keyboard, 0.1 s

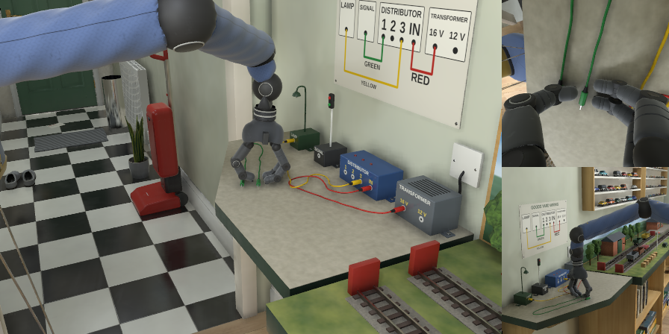R 8 570 1273, -10 99 -2, 99 11 13, 23, tips 0 -23 158, 15 22 160, -15 22 160. Base. Camera 577, -1 38 92, 100 2 0

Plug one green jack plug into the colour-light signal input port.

> x1
